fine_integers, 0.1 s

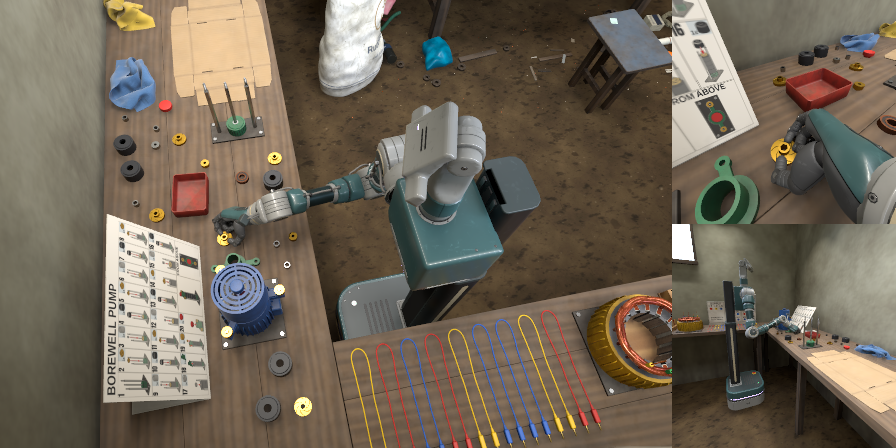R 522 -227 807, 47 38 -80, 61 -79 -1, 11, tips 18 28 107, 18 65 107, 6 43 75, -10 40 66, -21 39 60. Base. Camera 355 358 2036, -12 -42 -90, -98 22 3
52186,-22697,80694,-26422,-8973,-8826,1108,1752,2807,10659,1767,6515,10746,608,4315,7451,-974,4007,6637,-2078,3886,5988,0,0,0

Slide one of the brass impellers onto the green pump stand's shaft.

52237,-22677,80653,-26419,-8986,-8827,1156,1752,2803,10695,1739,6537,10695,603,4307,7452,-906,4019,6610,-2048,3888,5990,-1,0,0
